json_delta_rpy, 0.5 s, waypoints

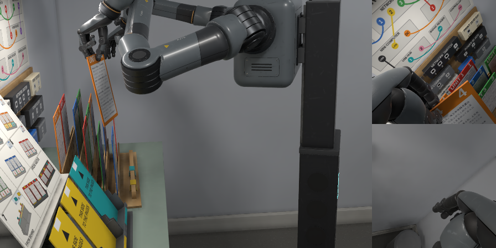R 723 -393 357, 0 0 -100, 91 -42 0, 96, tips 17 -13 122, 29 106 123, 6 107 125, -18 107 121. L 545 146 449, 0 1 -100, -100 -9 0, 0, tips 16 -40 123, 24 -54 124, 6 -53 125, -13 -42 57. Base. Camera -176 1572 689, 29 -92 -28, -96 -29 -4

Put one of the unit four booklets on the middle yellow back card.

{"right": {"position": {"x": -0.3, "y": -0.5, "z": -0.2}}, "left": {"position": {"x": -36.3, "y": 182.7, "z": -35.7}, "rotation": {"roll": -1.2, "pitch": 6.1, "yaw": 10.4}, "thumb": {"thumb_x": 5.5, "thumb_y": -32.1, "thumb_z": -17.2}, "index": {"index_x": -1.0, "index_y": 16.0, "index_z": -7.2}, "middle": {"middle_x": 0.0, "middle_y": 17.6, "middle_z": -10.7}, "ring": {"ring_x": 0.2, "ring_y": 0.8, "ring_z": 0.4}}, "base": {"forward": 0.1, "left": 0.0, "turn_left": 0.0}}
